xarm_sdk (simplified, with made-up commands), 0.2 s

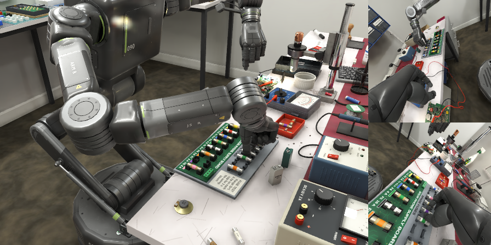R 539 -132 26, 0 0 -100, 8 100 0, 0, tips 15 35 124, 16 57 126, 6 44 74, -10 40 66, -22 39 59. L 391 204 111, 0 0 -100, -51 86 0, 3, tips 15 -34 125, 16 -59 125, 6 -44 74, -10 -40 66, -21 -39 60. Base. Camera 725 -779 516, -43 73 -53, 87 50 -1
right.set_servo_cartesian([539.5, -131.8, 26.4, -179.9, -0.2, 175.4])
right.set_gripper_position(4)
right.move_thumb(15.0, 34.7, 124.4)
right.move_index(15.9, 56.9, 125.8)
right.move_middle(6.1, 43.5, 74.2)
right.move_ring(-10.0, 40.5, 65.7)
right.move_little(-21.6, 39.2, 59.3)
left.set_servo_cartesian([390.9, 204.0, 110.9, -179.8, -0.1, -149.5])
left.set_gripper_position(26)
left.move_thumb(15.1, -33.6, 124.7)
left.move_index(15.6, -59.4, 125.2)
left.move_middle(6.3, -43.5, 74.4)
left.move_ring(-9.9, -40.2, 66.3)
left.move_little(-21.3, -39.3, 59.7)
base.move(0.0, 0.0, 0.0)

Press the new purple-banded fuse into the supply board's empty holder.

right.set_servo_cartesian([539.5, -131.9, 29.3, -179.9, -0.2, 175.4])
right.set_gripper_position(1)
right.move_thumb(15.9, 42.2, 122.6)
right.move_index(16.9, 50.9, 123.8)
right.move_middle(6.1, 43.5, 71.4)
right.move_ring(-10.0, 40.5, 62.9)
right.move_little(-20.5, 39.2, 56.4)
left.set_servo_cartesian([390.7, 203.9, 111.2, -179.7, -0.1, -149.5])
left.move_thumb(15.0, -33.8, 124.7)
left.move_index(15.4, -60.0, 125.3)
left.move_middle(6.3, -43.4, 74.4)
left.move_ring(-10.0, -40.2, 66.3)
left.move_little(-21.0, -39.3, 59.7)
base.move(-0.1, 0.2, 0.0)
